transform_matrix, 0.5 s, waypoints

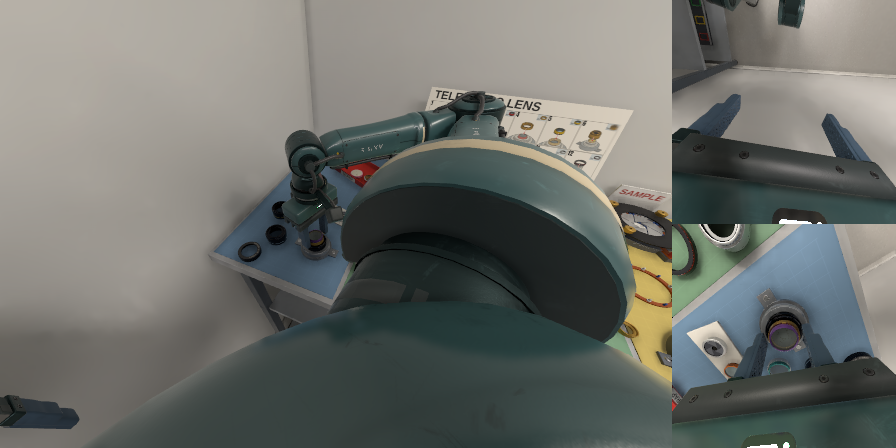R 294 -328 901, -1 0 -100, 16 99 0, 48. L 347 152 958, 1 1 -100, 0 100 1, 110. Base. Head -58 47. Camera 72 -67 1304, 36 -58 -73, -85 -53 0
right matrix: -0.988 0.157 -0.011 0.294 0.157 0.988 -0.001 -0.328 0.011 -0.003 -1.000 0.901; gripper: 0.048
left matrix: -1.000 0.001 0.006 0.347 0.001 1.000 0.010 0.152 -0.006 0.010 -1.000 0.958; gripper: 0.110
base: 0.000 0.000 0.000
head: -1.008 0.821

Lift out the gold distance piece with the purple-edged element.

right matrix: -0.988 0.157 -0.004 0.294 0.157 0.988 0.004 -0.328 0.004 0.003 -1.000 0.902; gripper: 0.000
